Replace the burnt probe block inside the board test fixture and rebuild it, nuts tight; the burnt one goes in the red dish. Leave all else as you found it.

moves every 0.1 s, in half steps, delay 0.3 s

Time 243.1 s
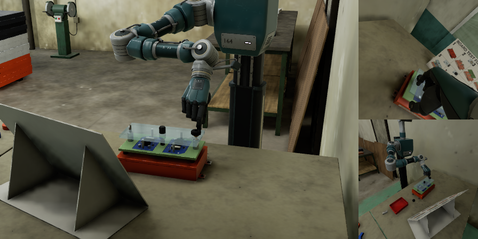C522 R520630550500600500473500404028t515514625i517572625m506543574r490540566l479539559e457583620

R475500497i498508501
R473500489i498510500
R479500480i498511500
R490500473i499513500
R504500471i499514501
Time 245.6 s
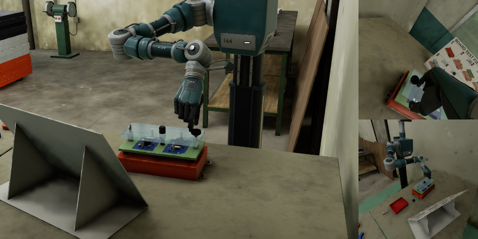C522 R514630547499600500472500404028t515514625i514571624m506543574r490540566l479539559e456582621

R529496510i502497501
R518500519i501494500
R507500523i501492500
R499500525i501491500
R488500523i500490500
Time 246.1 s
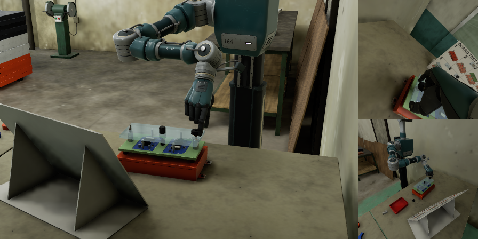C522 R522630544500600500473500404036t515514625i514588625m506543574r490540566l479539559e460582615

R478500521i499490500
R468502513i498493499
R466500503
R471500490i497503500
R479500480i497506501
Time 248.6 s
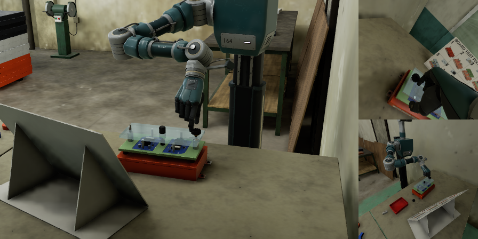C522 R514629548500600500472500404031t515514625i514577626m506543574r490540566l479539559e456582622

R511498467i502499500e514492479
R501498477i501496500
R498500490i500496500
hold
R504498499
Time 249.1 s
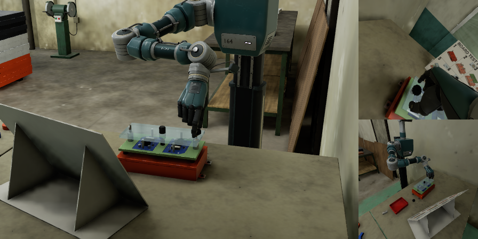C522 R517629539500600500473500404034t515514625i515583625m506543574r490540566l479539559e459581616

Ri500499500
Rt500502500i500497500
Rt500504500i500495500
Rt500505500i500495500
Rt500505500i500495500
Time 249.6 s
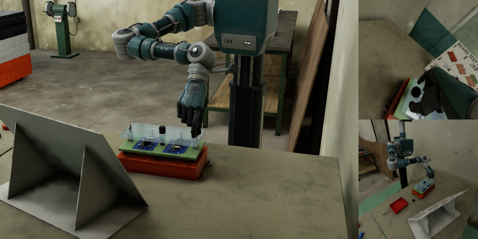C522 R516629538500600500472500404032t515514625i515580625m506543574r490540566l479539559e460581616

Rt500504500i500495500
Rt500504500i500495500
Rt500504500i500495500
Rt500505500i500495500
Rt500505500i500495500
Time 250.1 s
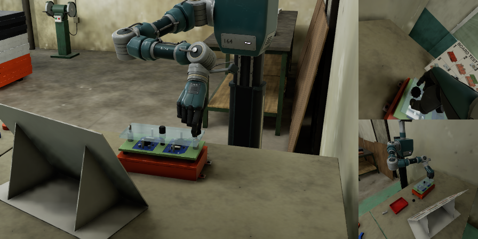C522 R516629538500600500472500404022t515521625i515572625m506543574r490540566l479539559e460581616

Rt500505500i500499500
Rt500502499i500497499
Rt500506498i501492498m500500499r500500499l500500499
Rt501511497i502487497m500500497r500500497l500500497
Rt501513497i502486496l501500497
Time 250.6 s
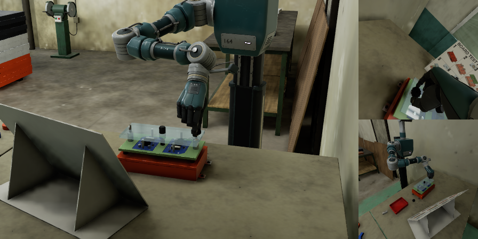C522 R516629538500600500472500404015t515526625i515568626m506543574r490540566l479539559e460581616

Rm500500497r500500497
Rm500500497r500500497l501501497
Rm500500497
Rm500500497r500500497l500500498
Rm500500497r500500497l500500498
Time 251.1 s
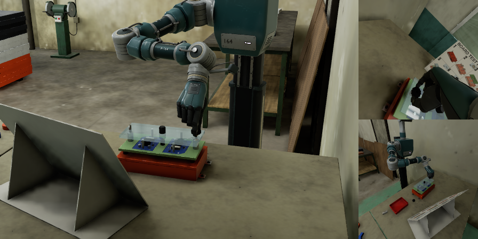C522 R516629538500600500472500404013t515527624i516566625m506543571r490540562l479539556e460581616

R502498502500498500500
R502494502500486500500m500500497r499501498l500501498
R502486502500474500500
R502472502500478500500
R501462494m500501498r500501499l500501499
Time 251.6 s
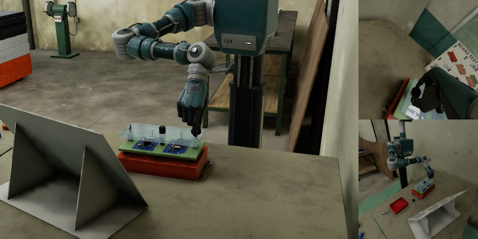C522 R516629538500600500473500404013t515527624i516566625m507544566r491540558l479540553e460581616

R502468463500502500500
R501480428500508500500
R500490404500512500500i501488497r500502499e548486445
R500498396500512500500
R499514398500514500500
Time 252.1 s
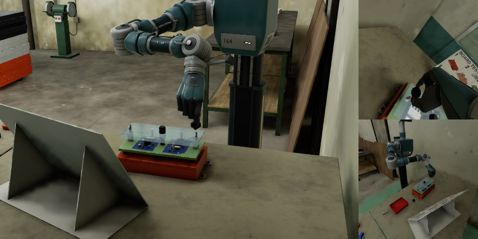C522 R516623534500600500484500401014t515527624i516566625m507545563r490542556l478541551e459577616

R499532406498514500500
R500562433
R500588461498504502500
R499606488e530548496
R502606498e523546503
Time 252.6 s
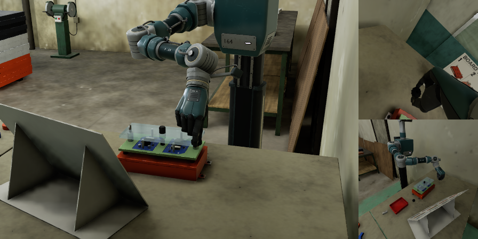C522 R515626508501600501473501404014t515527624i515566625m507545563r490543556l478541551e474577602

R502592502e520542506
R503574503e519536502
R500552502
R502536502
R502516502
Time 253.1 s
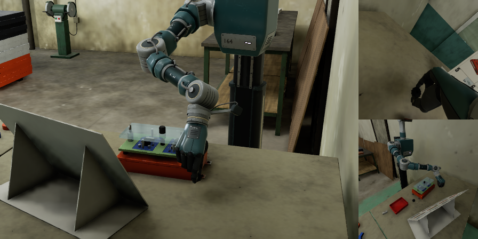C522 R515651504500600501472501404014t515527624i515566625m507545563r490543556l478541551e482587600

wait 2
R502500502
R502500502t501510498i501491498
Rt500503499i500497499
Rt500499500i500501500
Rt500499500i500501500
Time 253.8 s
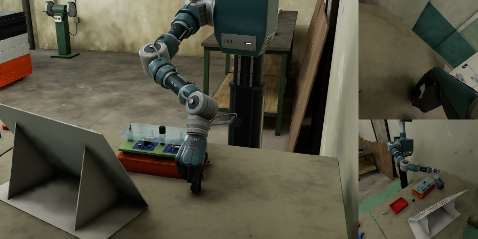C522 R515657504500600500472500404014t515527624i515566625m507545563r490543556l478541551e484591600

Rt500498500i500501500
Rt500498500i500502500
Rt500497500i500503500
Rt500498500m500500502r500499501l500499501
Rm500499506r500499502l501497503
Rr500498506l500498505
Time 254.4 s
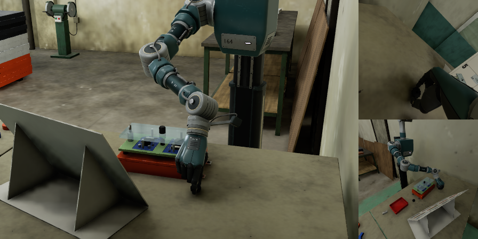C522 R515657504500600500472500404018t515524624i515569625m507545563r490543556l478541551e484591600

Rm500500506r500499504l500499504
R502498502m500500506r500499506
Rr500499505l500501503
Rr500499503l501500504
R502494502r500500502l501500502
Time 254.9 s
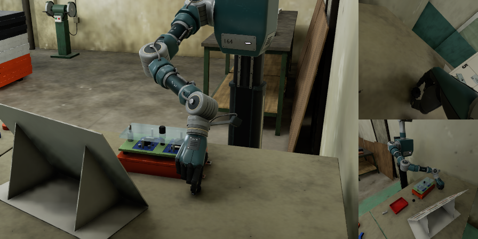C522 R515657504500600500472500404020t515522624i515571625m507544570r490541561l478539556e484591600

R502480502m500500501l501500501
R502462502
R502436502l500500501
R502414502e481458496
R500396502e480448494
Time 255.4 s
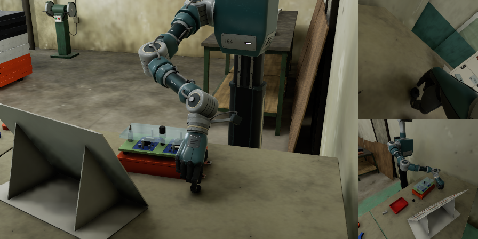C522 R515655504500600500472500404020t515522624i515571625m507543574r490540566l479539559e484591600

R499392504500498500500e479446496
R494404518500490500500
R486422532500480500500
R480450539502464500500
R478472539502450500500
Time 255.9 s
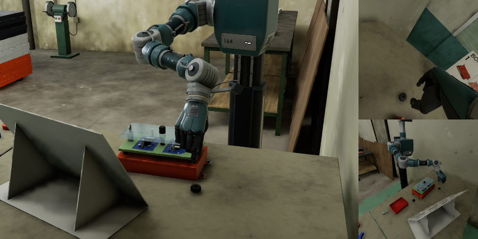C522 R515631505500600500473500404020t515522624i515571625m507543574r490540566l479539560e478580600

R476490542502442500500
R475496548500440500500e447496550
R474500552500438500500e452498551
R471500555500438500500
R471500555502440498500
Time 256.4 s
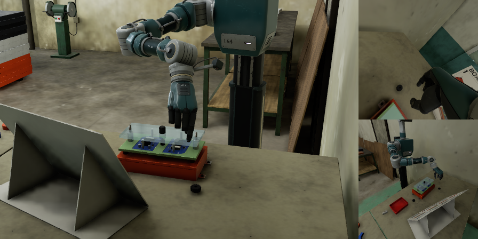C522 R510622514500600500507500400020t515522624i515571625m507543574r490540566l479539560e465576609

R473500555502440500500
R473502555502440500500
R473502555502440500500
R471502555502440500500
R473500555502440500500
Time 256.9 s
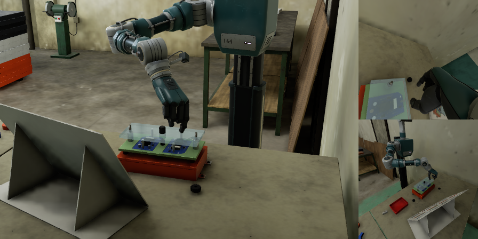C522 R502622528500600499557500418020t515522624i515571625m507543574r490540566l479539560e454577621

R474500551502442500500
R479504543502450500500
R488514529502466500500
R493520516502484502500
R499516506
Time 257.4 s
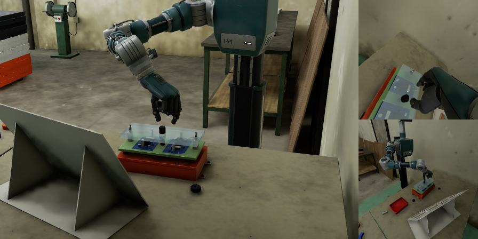C522 R493622543500600499593499462020t515522624i515571625m507543574r490540566l479539560e451579627

hold
R504500501500500500500
hold
hold
R502500502
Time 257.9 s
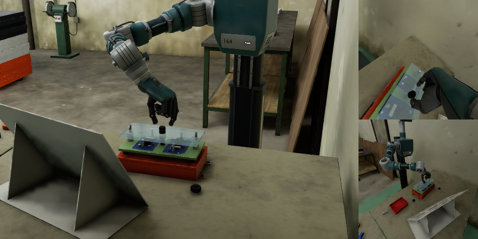C522 R492625545500600500596500472020t515522624i515571625m507543574r490540566l479539560e452581628

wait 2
R500510502
R497520503502502500500
R497524503e500504502
R500520500
R502512502
hold
R502500502
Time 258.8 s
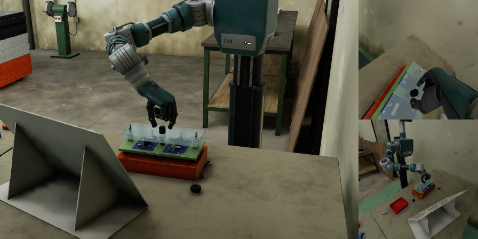C522 R491628546500600500596500472020t515522624i515571625m507543574r490540566l479539560e452582628

hold
Rt500503500i500497500
Rt500505500i500494500
hold
Rt500504500i500494500
Rt500504500i501494500
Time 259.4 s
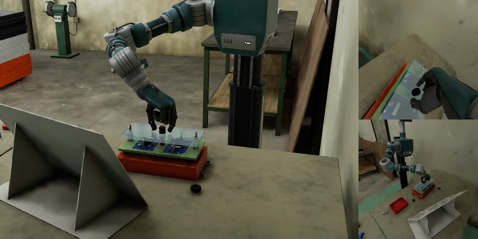C522 R491630546500600500596500472020t515522624i515571625m507543574r490540566l479539560e452583628

Rt500504500i501494500
Rt500504500i500499500
Rt500504500
Rt500504499i501493498l500500499
Rt501506498i502488497m500500497r500500497l500500497
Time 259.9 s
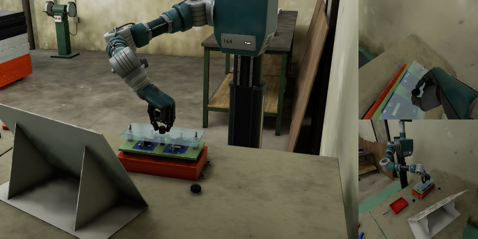C522 R491630546500600500596500472008t515530624i515563626m507543574r490540566l479539560e452583628

Rl501500497
Rt500507498m500500497r500500497
Rt500508498m500500497r500500497l501501498
Rt500509498i501490497m500500497l500500498
Rm500500497r500500497l500500498
Rt501511497i502487496m500500497r500500497l500500498
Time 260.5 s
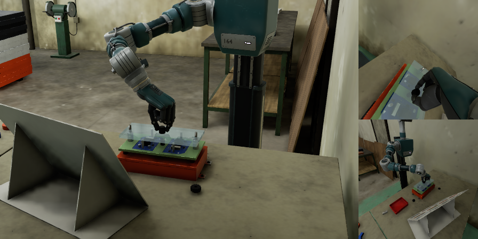C522 R491630546500600500596500472007t515531624i516561626m507544572r490540563l479539557e452583628

Rt501517494i503481493m500500497l500501498
Rt502520493i504478491m500500497r499501498l500501498
Rt502521492i504476490m500500497l500501498
Rt502522492m500501498r500501498
Rt501524491i501473488m500501498l500501499
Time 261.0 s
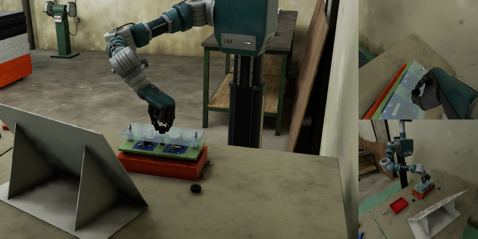C522 R491630546500600500596500472006t515531624i516561626m507544567r491540559l479540554e452583628

Rt504526489i496477488r500501499
Rt505525489i497478488l502498502
Ri502477487
Ri502480489l501498502
Rl501499502
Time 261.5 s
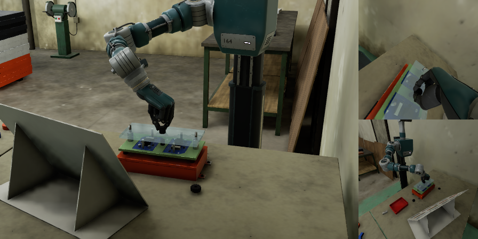C522 R491631548500600501596500472000t514537622i519553624m507545563r490542557l478541551e452583629

Ri502480489
Rr500501499
hold
hold
hold
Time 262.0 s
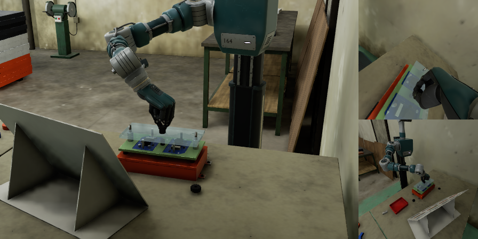C522 R491631548501600502596500472000t517541622i519551623m507545563r490542557l480538554e452583628

hold
R499482488
R500468490
R500452490496502501500
R500442492l499499500
R501432494
R504442501
R503464504
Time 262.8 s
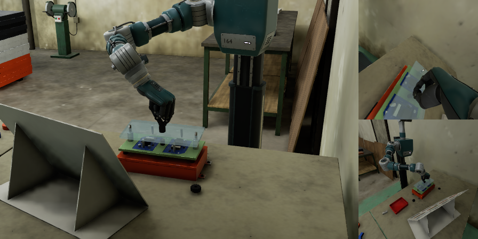C522 R491628547500600502596500472000t517541621i519550623m507545563r490543557l480538554e451581628

Rl501500500
hold
hold
Rt500488503i498507501m499499508r500498507l500501505
Rt500482503i498519503
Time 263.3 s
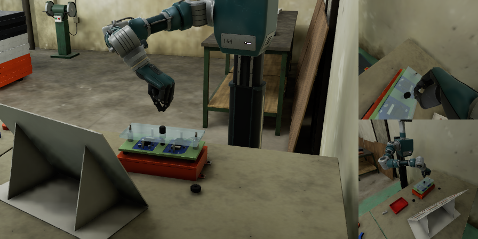C522 R491615546500600500596500471000t515542621i518550623m507545563r490543556l478538554e450577628

R502498502t500480503i497521503
Rm500500502r500500502
Rt500495500m500500502r500500502
Rm500500502
Rm500500502r500500502
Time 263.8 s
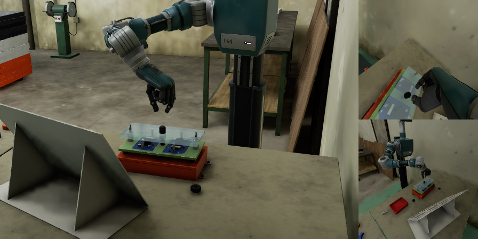C522 R491615546500600500596500471013t515527624i516567626m506544570r490541563l478538559e450577628

Rm500500502
R504502501m500500502
R504510501
R504522499
R502534500
R504538499
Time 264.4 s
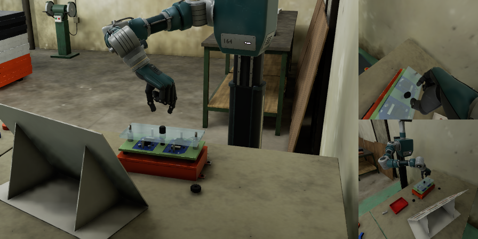C522 R490615546500600500596500471021t515522624i515572626m506543574r490541566l479539559e450577628

R504534499
R504524499
hold
hold
hold
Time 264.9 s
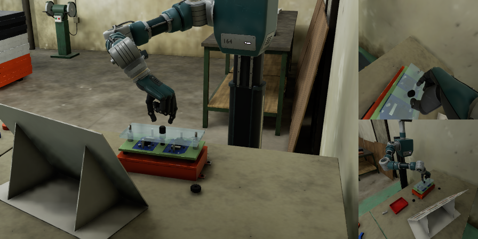C522 R491624546500600500596500471021t515522624i515572626m506543574r490541566l479539559e451581628

hold
R502500502
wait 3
R502510500
R503520497498498502500
R503526497
R504522499
R502514502
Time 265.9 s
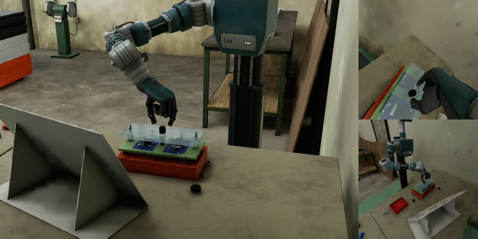C522 R491626546500600500596500471021t515522624i515572626m506543574r490541566l479539559e452582628

hold
hold
hold
Rt500504501i500494500
hold
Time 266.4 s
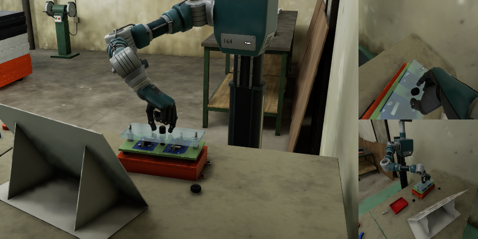C522 R491630545499600500596501472021t515522624i515572626m506543574r490541566l479539559e452584628

Rt500504500i500493499
Rt500505500i500493500
Rt500505500
Rt500505500i500495500
Rt500505500i500500499
Rt500501499i500498499
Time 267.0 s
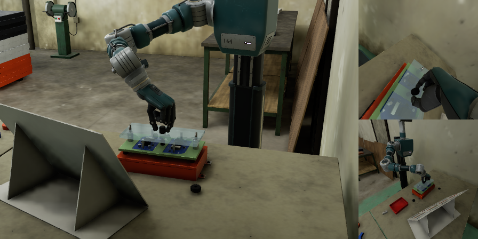C522 R491630545499600500596500472011t515528625i515564626m506543574r490541566l479539559e452584628

Rt500507498i501490498m500500499
Rt501512496i503483495m500500497r500500497l501501498
Rt502517495i504480493
Rm500500497r500500497l501501497
Rm500500497r500500497
Ri502481493m500500497l500500498
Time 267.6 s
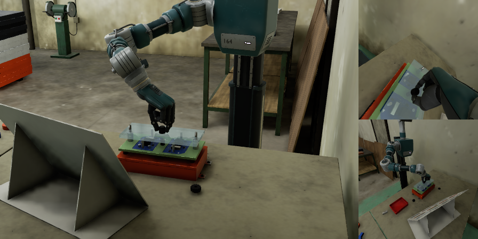C522 R491630545499600499596500472006t515531624i515561626m506544573r490541565l479539559e452584628

Rm500500497r500500497l500500498
hold
Rm500500497r499500497l500501498
Rl501498500
Rl501499500
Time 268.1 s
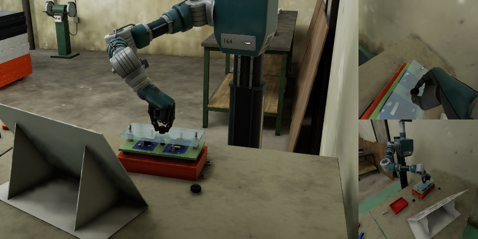C522 R491630545499600499596500472006t516531624i517560626m506544568r491541560l479540555e452584628

Rl501499501
Rl501499501
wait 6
R502486502
R504470499
R504452499
R504440501e495470495
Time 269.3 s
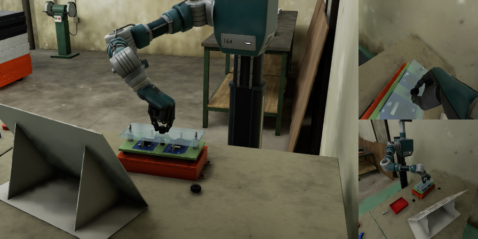C522 R491630545499600499596500472006t516532624i517561626m506544565r490541558l479538554e452584628

R504428501e494462493
R510418500
R542430487
R579454475
R605478465
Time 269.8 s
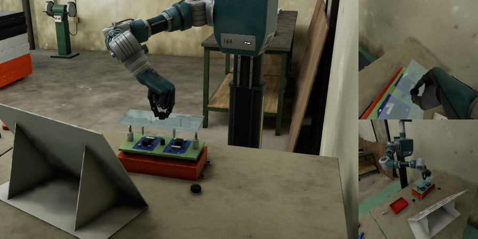C522 R491617545499600499596501472006t516531624i517560626m506544565r490541558l479538554e451578627

R611492464e543494442
R611498464e547494443
R611498464e553494442
R613496466e561498440
R613498466e565496441
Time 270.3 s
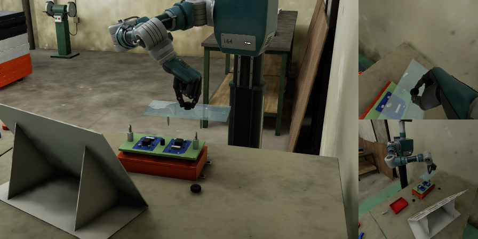C522 R512609537499600500596501472006t516531624i517560626m506544565r490541558l479538554e458574616

R611496464e570494444
R611498464e578496445
R611498464e581494450
R609508467e584492454
R596532471e578500463
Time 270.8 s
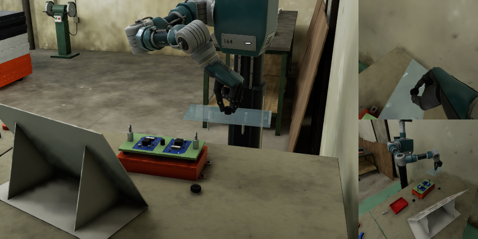C522 R540609528499600500596501472006t516531624i517560626m506544565r490541558l479538554e474572601

R577562478e562498475
R542590487e538512488
R513604495e520536500
R500608502e515556505
R499598504e516556507
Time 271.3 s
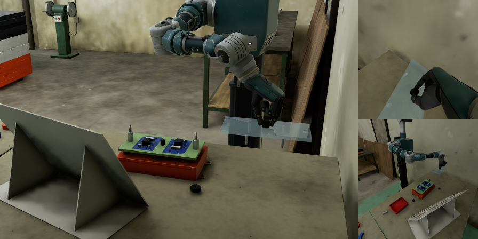C522 R565618520499600500596501472006t516531624i517560626m506544565r490541558l479538554e494571590

R501578504e516544507
R501560504e513534505
R501542504e513526503
R499528504e509516502
R500510502
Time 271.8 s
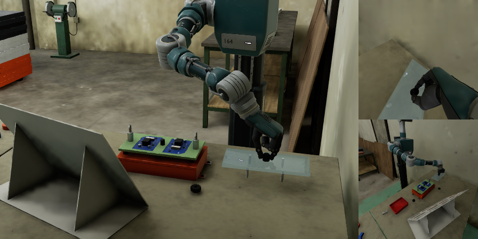C522 R565643519500600500596500472006t516531624i517560626m506544565r490541558l479538554e498582591

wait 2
R500502502t501513496i501486495l500500501
Rt500504499i500495499l500500501
Rt500499500i500501500l501500500
Rt500499500l501500500
Rt500498500i500502500
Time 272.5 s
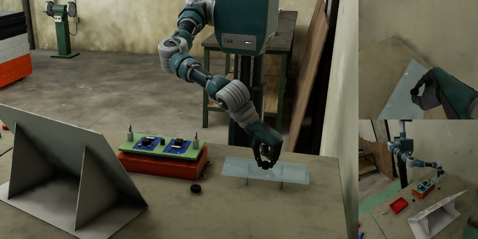C522 R565648519500600500596500472006t515531624i516560626m506544565r490541558l479538555e500586592

Rt500498500i500502500
Rt500495500i500507500m500500501r500500501l500500501
Rt500497500i499506499m500500505r500500504l500501503
Rr500499504
Ri499500500m500500506r500498503l500501503
Rm500499503r500499503
